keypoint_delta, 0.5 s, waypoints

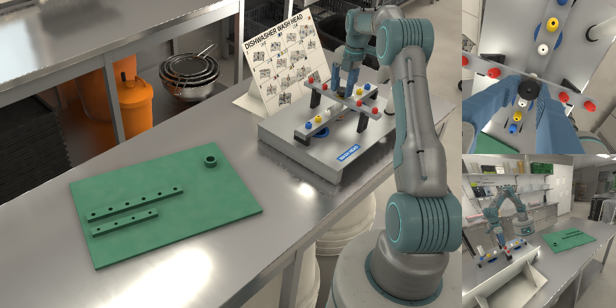R 392 862 1352, 0 100 -1, 75 0 -66, 34. Base. Camera 1041, 0 64 77, 100 -1 0

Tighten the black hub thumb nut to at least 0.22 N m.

R482501494547500484453500517 B500500500
